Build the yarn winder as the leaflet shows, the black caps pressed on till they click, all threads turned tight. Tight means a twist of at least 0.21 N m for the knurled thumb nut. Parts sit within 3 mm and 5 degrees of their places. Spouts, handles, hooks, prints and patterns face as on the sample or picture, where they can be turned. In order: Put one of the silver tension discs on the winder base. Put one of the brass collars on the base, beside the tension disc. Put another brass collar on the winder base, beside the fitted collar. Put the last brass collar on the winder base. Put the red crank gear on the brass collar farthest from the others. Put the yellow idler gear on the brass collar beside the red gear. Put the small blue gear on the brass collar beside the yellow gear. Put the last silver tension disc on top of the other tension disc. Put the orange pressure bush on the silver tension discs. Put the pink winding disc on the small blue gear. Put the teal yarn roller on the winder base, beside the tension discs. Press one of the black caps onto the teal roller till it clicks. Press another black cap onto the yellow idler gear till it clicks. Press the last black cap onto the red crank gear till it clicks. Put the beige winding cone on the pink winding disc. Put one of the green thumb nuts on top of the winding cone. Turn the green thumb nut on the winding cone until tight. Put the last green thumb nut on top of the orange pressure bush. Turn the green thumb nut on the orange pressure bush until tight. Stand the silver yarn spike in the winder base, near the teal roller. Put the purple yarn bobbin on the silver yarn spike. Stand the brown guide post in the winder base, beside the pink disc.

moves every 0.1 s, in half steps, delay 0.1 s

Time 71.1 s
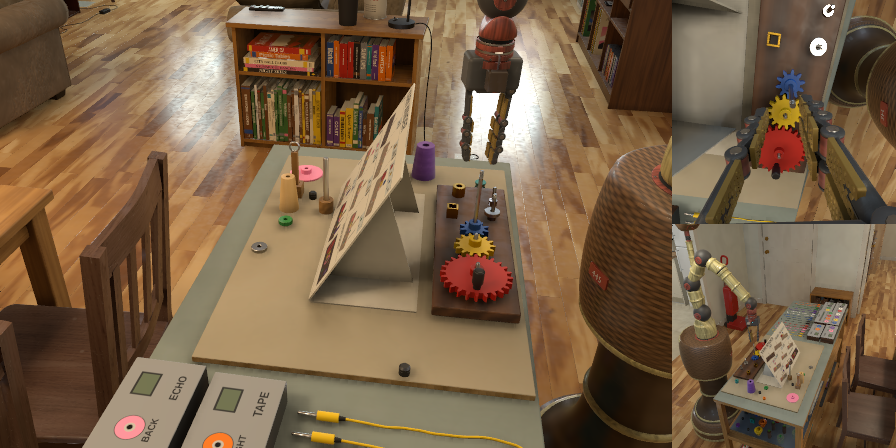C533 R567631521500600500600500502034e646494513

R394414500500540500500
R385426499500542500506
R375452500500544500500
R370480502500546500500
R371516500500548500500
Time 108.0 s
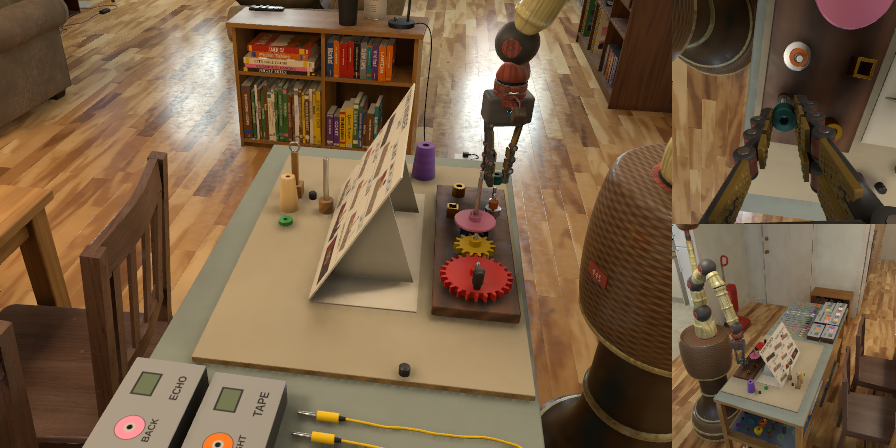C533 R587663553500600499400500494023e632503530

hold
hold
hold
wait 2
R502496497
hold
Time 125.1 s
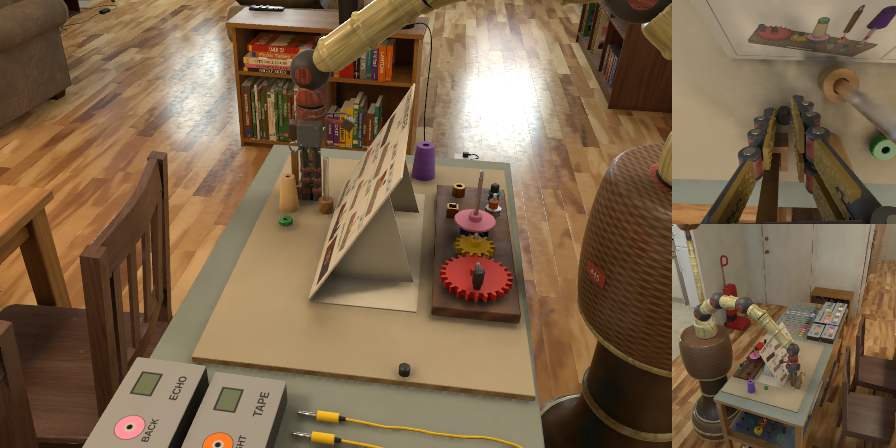C533 R489682569500600500493500400016e574556542

R512434500
R523396499502494501500
R540382498500490500500
R553374491500486500500
R561378482499484497500
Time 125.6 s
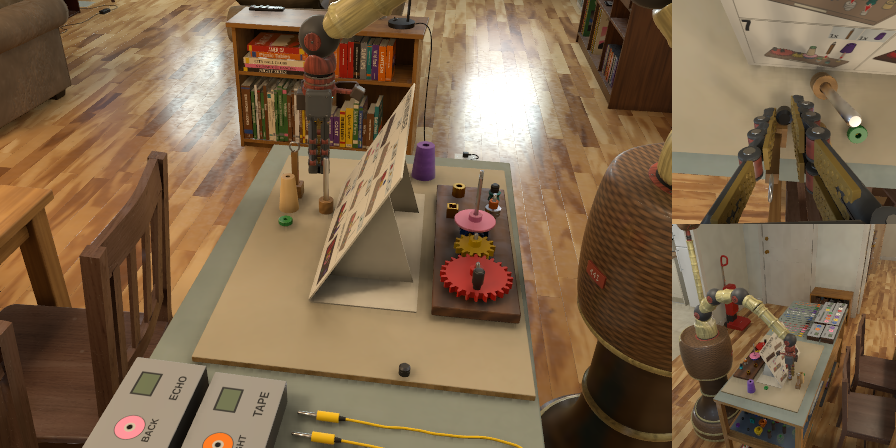C533 R494662569499600500498500400016e580542540

R564384468499482497500
R565388454499478497500
R569392443499476497500
R572396438499476497500
R574400434500476496500
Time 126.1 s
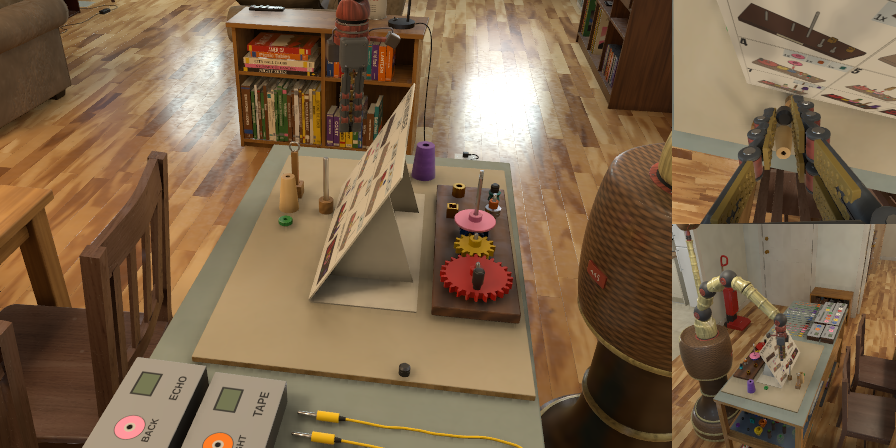C533 R513631558499600500518500402016e603513531

R575404432500476496500
R580410433499474497500
R586422429499474497500
R597448426499472497500
R603480420499470497500
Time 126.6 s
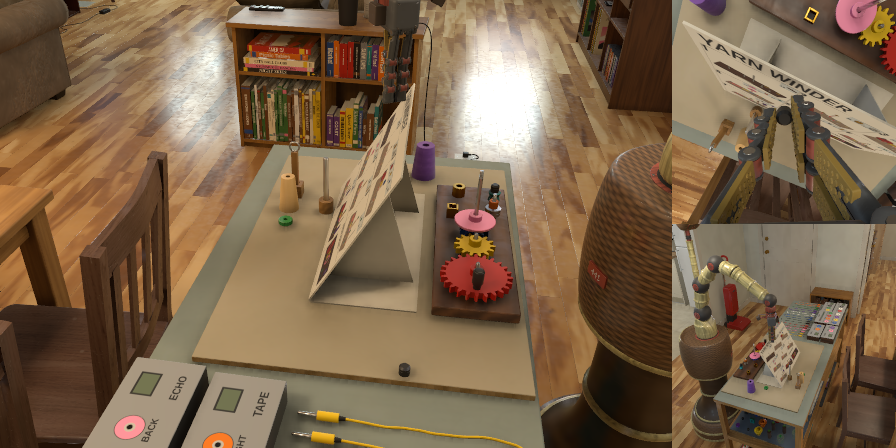C533 R533612540500600501539501408016e626497520

R596524421499468497500
R585562424499468497500
R570590429499468497500
R561600433498468499500
R556604438497470501500
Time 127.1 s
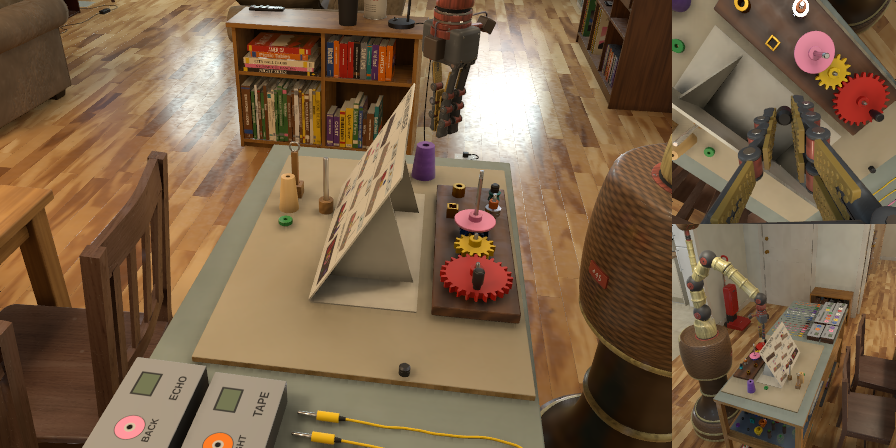C533 R552625524501600501561501421016e637495514

R557606440497470501500
R555606444497470501500
R552606449497472501500
R543596460497478501500
R535580471499482502500
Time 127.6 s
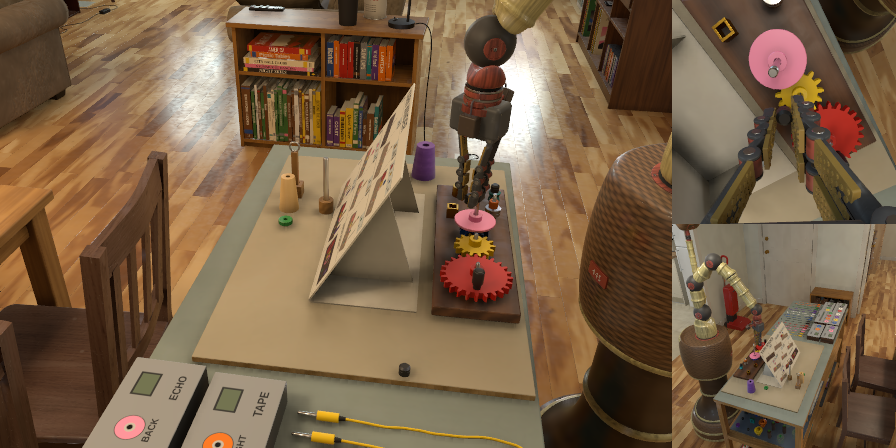C533 R567655508501600500580500440016e629502510

R521546484
R510518494500496500500
hold
hold
hold
hold
